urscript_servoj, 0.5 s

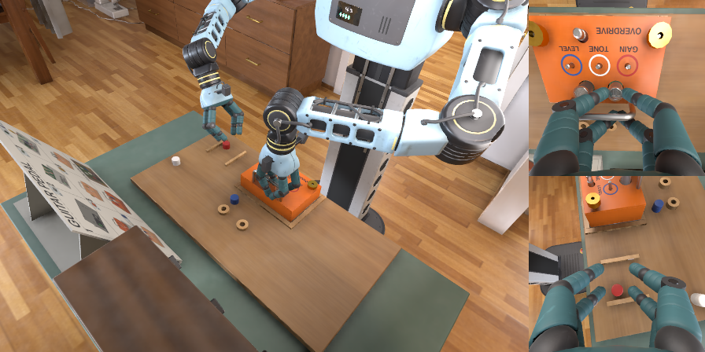R joints -1 63 -24 117 83 -59 35, 375 -198 79, 10 57 -82, 99 -17 0, 32, tips 18 -24 131, 19 24 131, -19 24 131, -19 -24 131. L joints 63 23 -83 91 66 -86 -23, 446 43 88, -1 -1 -100, 0 100 -1, 14, tips 18 13 130, 19 -17 130, -19 -4 131, -19 6 130. Torso joints 706. Base. Camera 875 367 665, -54 -46 -71, -68 73 5
servoj([-0.0178, 1.0978, -0.4254, 2.0387, 1.4403, -1.0301, 0.6134]) # right
rq_move(181) # right
set_thumb([0.018, -0.024, 0.131]) # right
set_index([0.019, 0.024, 0.131]) # right
set_middle([-0.019, 0.024, 0.131]) # right
set_ring([-0.019, -0.024, 0.131]) # right
servoj([1.1049, 0.3999, -1.4510, 1.5913, 1.1565, -1.5037, -0.3940]) # left
rq_move(222) # left
set_thumb([0.018, 0.013, 0.130]) # left
set_index([0.019, -0.017, 0.130]) # left
set_middle([-0.019, -0.004, 0.131]) # left
set_ring([-0.019, 0.006, 0.130]) # left
set_torso([0.706])
set_base([0.000, 0.000, 0.0000])

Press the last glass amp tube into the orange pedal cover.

servoj([-0.0186, 1.0981, -0.4253, 2.0393, 1.4400, -1.0295, 0.6135]) # right
rq_move(182) # right
set_ring([-0.019, -0.024, 0.132]) # right
servoj([1.1038, 0.4000, -1.4533, 1.5921, 1.1527, -1.5016, -0.3929]) # left
rq_move(183) # left
set_thumb([0.019, 0.023, 0.131]) # left
set_index([0.019, -0.026, 0.131]) # left
set_middle([-0.019, -0.020, 0.131]) # left
set_ring([-0.019, 0.019, 0.131]) # left
